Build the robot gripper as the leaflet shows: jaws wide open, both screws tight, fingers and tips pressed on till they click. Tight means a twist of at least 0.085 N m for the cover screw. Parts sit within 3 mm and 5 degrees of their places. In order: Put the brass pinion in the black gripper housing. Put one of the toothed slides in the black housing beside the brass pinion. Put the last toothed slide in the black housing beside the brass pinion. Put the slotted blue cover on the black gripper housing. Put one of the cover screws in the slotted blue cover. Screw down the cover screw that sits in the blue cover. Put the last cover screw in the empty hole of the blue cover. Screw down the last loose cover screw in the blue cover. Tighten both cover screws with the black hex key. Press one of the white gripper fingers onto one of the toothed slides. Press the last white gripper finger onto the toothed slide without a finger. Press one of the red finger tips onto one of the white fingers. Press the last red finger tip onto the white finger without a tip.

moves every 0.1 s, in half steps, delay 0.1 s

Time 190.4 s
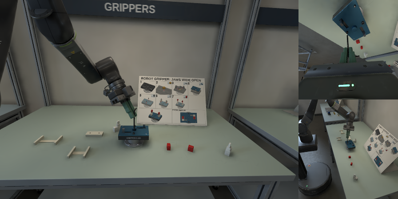C519 R485562378549582472549500587005e435454328

R500468506500478500500
R499476513500470500500
R501486518500466500500
R501492520500462500500
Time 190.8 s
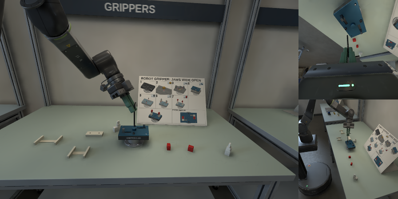C519 R485557380553583480535500594005e434451323

R499494521502462500500
R497494521502462500500
R498496523500462500500
R498500523500462500500
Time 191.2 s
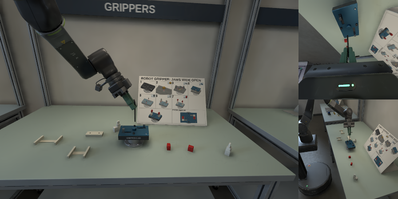C519 R485555385556582496507500600005e434448320

R498500523502462500500
R497500521502462500500
R499502519500462500500
R499506519500462500500
